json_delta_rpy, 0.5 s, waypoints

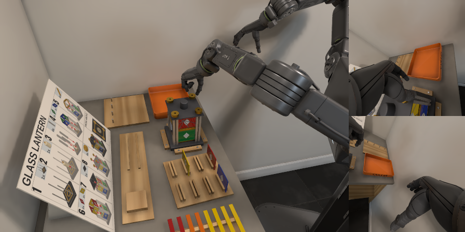R 400 -310 250, 0 1 -100, 95 -32 0, 81, tips 13 -10 103, 18 89 104, 3 90 105, -11 90 102, -24 88 86. L 575 -87 165, 0 1 -100, -95 31 0, 17, tips 13 -18 105, 12 -59 105, 6 -36 63, -8 -34 55, -18 -33 50. Base. Camera 450 691 695, 19 -75 -64, -97 -23 -1

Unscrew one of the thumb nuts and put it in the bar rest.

{"right": {"position": {"x": 0.0, "y": 1.8, "z": 0.6}}, "left": {"position": {"x": -6.7, "y": 25.6, "z": 0.2}, "rotation": {"roll": -0.2, "pitch": -0.1, "yaw": 0.0}, "grip": 0.18, "thumb": {"thumb_x": 0.5, "thumb_y": -2.4, "thumb_z": -0.5}, "index": {"index_x": 0.0, "index_y": 0.3, "index_z": 0.1}, "middle": {"middle_x": 0.0, "middle_y": 0.0, "middle_z": 0.1}, "ring": {"ring_x": 0.0, "ring_y": -0.3, "ring_z": -0.5}, "little": {"little_x": 0.3, "little_y": 0.0, "little_z": -0.6}}, "base": {"forward": 0.2, "left": -0.2, "turn_left": 0.0}}
